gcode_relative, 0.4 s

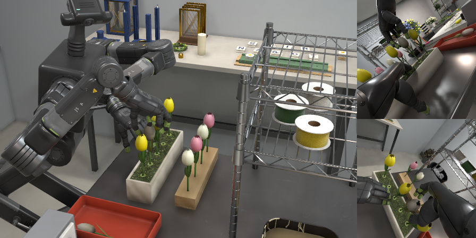R 382 -408 187, 0 0 -100, 94 34 0, 50, tips 15 14 124, 24 80 125, 6 79 125, -10 40 66, -21 39 60. L 322 -311 55, 34 -31 -89, -65 61 -46, 96, tips 15 12 123, 21 -108 123, 4 -107 126, -13 -107 122, -28 -104 102. Camera 577 -1495 840, -9 87 -49, 99 10 0

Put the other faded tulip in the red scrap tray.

T1 G91 G1 X-0.1 Y-0.5 Z-0.8 A0.0 B0.0 C0.0 S41.0
T1 M100 (thumb) -0.2 5.1 0.0
T1 M100 (index) 0.0 -4.8 0.0
T1 M100 (middle) 0.0 -5.2 0.0
